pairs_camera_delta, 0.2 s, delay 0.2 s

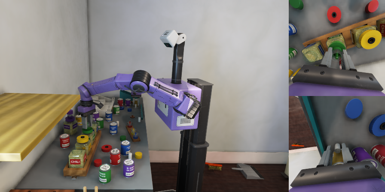R -80 76 1967, -4 96 26, -100 -2 -8, 32. L -329 170 1197, -5 96 26, -46 21 -86, 31. Base. Camera 627, 4 -96 -26

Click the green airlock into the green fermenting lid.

R: position x=-1 y=-1 z=+0 grip=-18 | L: position x=+0 y=-2 z=+0 rotation rx=+0.1 ry=+0.2 rz=-0.4 grip=-10 | base forward=+0 left=+0 turn_left=+0.0
